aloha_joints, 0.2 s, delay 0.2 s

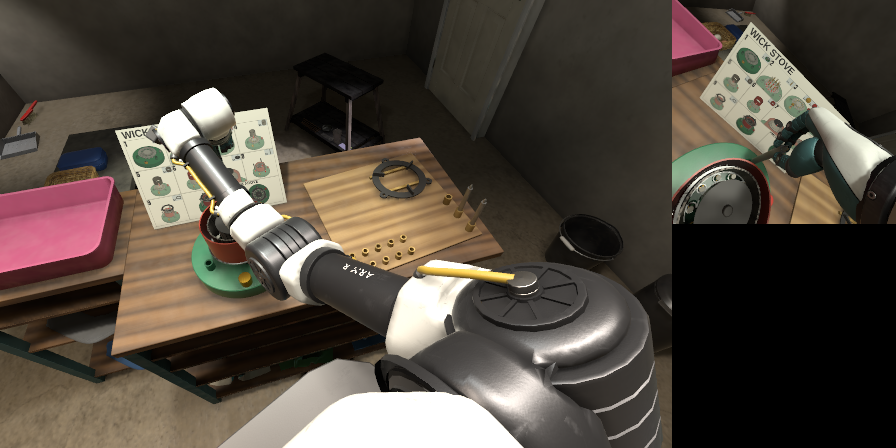R joints 51 -7 57 -13 -72 16, 690 -186 265, 0 3 -100, 98 -20 -1, 5, tips 15 35 124, 24 54 125, 6 55 125, -10 43 56, -22 42 51. Torso joints 459. Base. Head -39 52. Camera 52 -50 775, 48 -39 -79, -62 -78 0
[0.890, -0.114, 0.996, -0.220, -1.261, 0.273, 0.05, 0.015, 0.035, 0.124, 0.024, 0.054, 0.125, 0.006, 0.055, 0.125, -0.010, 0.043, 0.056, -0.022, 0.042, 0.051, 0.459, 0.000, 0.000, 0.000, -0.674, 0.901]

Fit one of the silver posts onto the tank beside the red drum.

[0.849, -0.116, 0.949, -0.254, -1.156, 0.287, 0.00, 0.016, 0.047, 0.120, 0.022, 0.049, 0.123, 0.006, 0.050, 0.123, -0.010, 0.043, 0.056, -0.021, 0.042, 0.051, 0.459, 0.000, 0.000, 0.000, -0.673, 0.901]
